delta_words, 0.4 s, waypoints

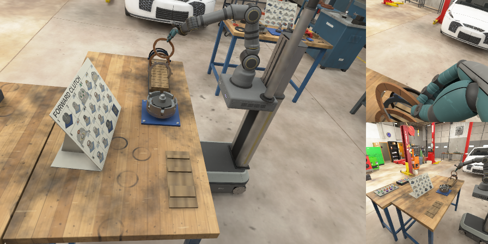R 6 551 1419, -51 86 1, -9 -6 99, 0, tips 14 32 105, 17 43 102, 5 42 101. Base. Camera 1660, 11 63 77, 99 -17 0

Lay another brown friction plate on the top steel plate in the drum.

R right 14 up 23 near 95 tipaway 13 ccw 11 tipleft 2t501515494i500493496m499493496 B500500500
